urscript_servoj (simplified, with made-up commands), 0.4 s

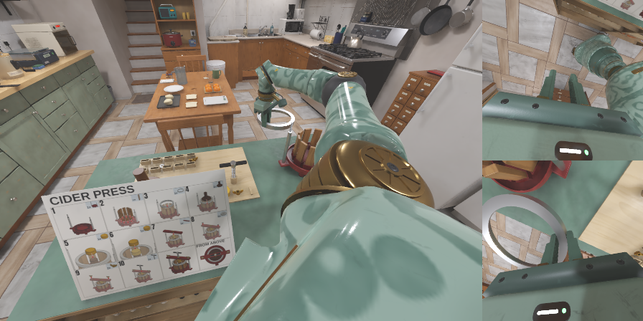R joints 109 84 -112 64 -123 98 -41, 366 -707 197, -1 -14 -99, 14 98 -14, 18. L joints 122 59 -97 119 153 -122 61, 377 262 350, -1 0 -100, -66 -75 0, 26. Torso joints 396. Base. Head -58 42. Camera 93 -71 589, 40 -62 -67, -84 -54 0
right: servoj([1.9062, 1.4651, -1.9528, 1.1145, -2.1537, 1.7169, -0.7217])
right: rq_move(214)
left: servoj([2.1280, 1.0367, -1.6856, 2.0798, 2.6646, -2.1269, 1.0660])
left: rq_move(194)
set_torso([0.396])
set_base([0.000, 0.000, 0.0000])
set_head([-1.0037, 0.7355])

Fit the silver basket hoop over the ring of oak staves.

right: servoj([2.0590, 1.7998, -1.7736, 1.3819, -2.5624, 2.0947, -0.9922])
right: rq_move(255)
left: servoj([2.1245, 1.0387, -1.6856, 2.0805, 2.6607, -2.1255, 1.0636])
set_torso([0.397])
